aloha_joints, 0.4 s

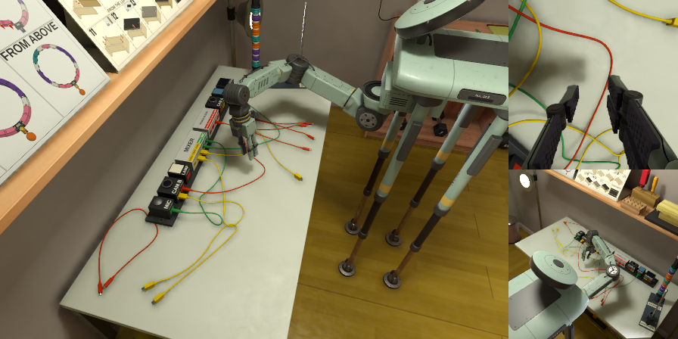R joints 17 105 -81 89 116 -98 6, 656 279 111, -18 7 -98, -92 34 19, 36. Torso joints 581. Base. Camera 353 1127 984, 21 -64 -73, -95 -31 -1
[0.300, 1.831, -1.417, 1.547, 2.022, -1.704, 0.103, 0.30, 0.581, 0.000, 0.000, 0.000]

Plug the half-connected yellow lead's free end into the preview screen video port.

[0.206, 1.819, -1.425, 1.653, 2.154, -1.848, -0.422, 0.30, 0.582, 0.000, 0.000, 0.000]
